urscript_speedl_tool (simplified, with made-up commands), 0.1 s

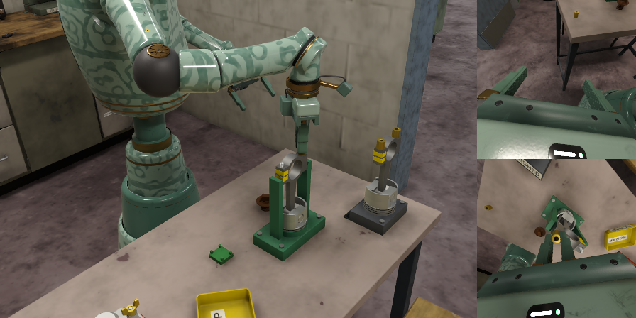R 116 521 915, 0 100 -1, 8 -1 -100, 16. L 38 680 1512, 49 57 -66, -86 20 -47, 110. Base. Camera 1555, -2 52 86, 100 4 0

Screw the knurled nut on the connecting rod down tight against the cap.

right: speedl(in_tool([0.001, 0.000, 0.000, 0.01, -0.07, 2.06]), a=5)
right: rq_move(254)
left: speedl(in_tool([0.000, 0.000, 0.000, 0.00, 0.00, 0.00]), a=5)
left: rq_move(0)
set_base([0.000, 0.000, 0.00])
